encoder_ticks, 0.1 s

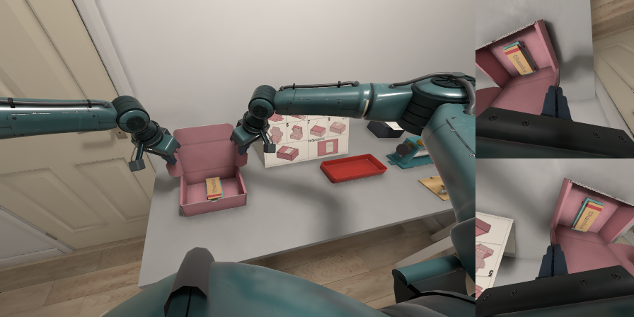R joints 96 36 -103 96 83 -64 32, 543 -120 177, 30 16 -94, -51 86 -2, 2. L joints 106 31 -117 95 91 -55 33, 543 112 175, 29 -15 -95, 51 86 2, 2. Torso joints 472. Base. Head -11 43. Camera 110 -16 555, 72 -14 -68, -20 -98 0
3142,2460,878,3141,2990,1325,2410,2,3254,2404,720,3127,3083,1418,2419,2,472,0,0,2048,1918,2538

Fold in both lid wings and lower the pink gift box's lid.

3142,2451,854,3227,2841,1305,2731,0,3275,2383,683,3219,2916,1418,2778,0,472,0,0,2048,1918,2538
